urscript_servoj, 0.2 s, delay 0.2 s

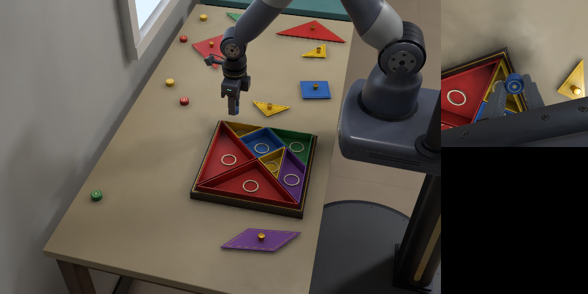R joints -5 48 95 -1 36 6, 489 38 89, 1 0 -100, -1 -100 0, 29. Torso joints 582. Base. Camera 164 1215 1075, 22 -70 -68, -96 -28 -2
servoj([-0.0899, 0.8454, 1.6606, -0.0093, 0.6248, 0.1038])
rq_move(188)
set_torso([0.582])
set_base([0.000, 0.000, 0.0000])

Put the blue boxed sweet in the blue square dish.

servoj([-0.2781, 0.7625, 1.8929, -0.0140, 0.4770, 0.2792])
rq_move(193)
